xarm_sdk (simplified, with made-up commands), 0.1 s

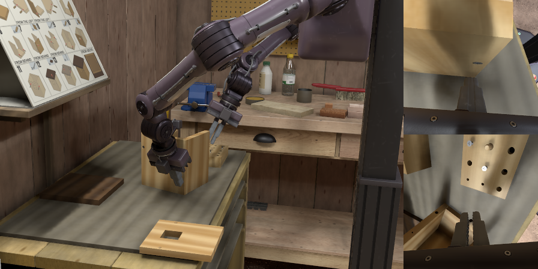R 416 -128 113, 38 29 -88, -86 -24 -45, 6. L 442 148 59, -15 -48 -86, -96 28 1, 0. Base. Camera 19 1569 595, 24 -94 -26, -97 -25 2
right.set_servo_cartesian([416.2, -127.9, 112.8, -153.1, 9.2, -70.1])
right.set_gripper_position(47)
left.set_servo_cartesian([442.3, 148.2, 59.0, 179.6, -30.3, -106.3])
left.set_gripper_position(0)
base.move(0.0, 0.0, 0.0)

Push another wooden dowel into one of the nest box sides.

right.set_servo_cartesian([414.8, -111.7, 107.4, -159.6, 17.0, -80.1])
right.set_gripper_position(0)
left.set_servo_cartesian([442.3, 148.3, 58.9, 179.6, -30.3, -106.3])
